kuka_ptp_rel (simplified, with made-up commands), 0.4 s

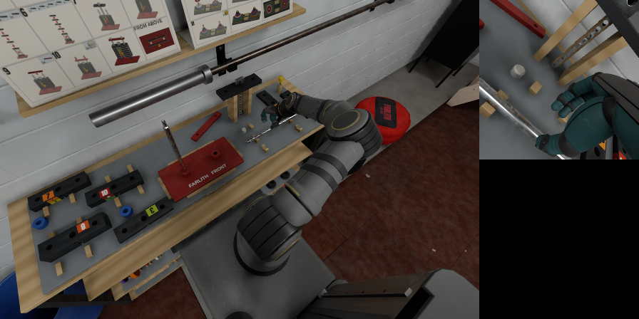R joints 88 67 51 86 -29 24 -43, 443 -353 86, 0 1 -100, 100 -1 0, 34, tips 12 16 105, 18 62 105, 3 63 105. Torso joints 588. Base. Head -36 57. Camera -3 118 786, 44 -32 -84, -58 -81 0

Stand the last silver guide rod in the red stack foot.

PTP_REL {A1 -1.98, A2 7.73, A3 -0.24, A4 -9.43, A5 -0.28, A6 2.55, A7 -4.98}
GRIP(34.2)
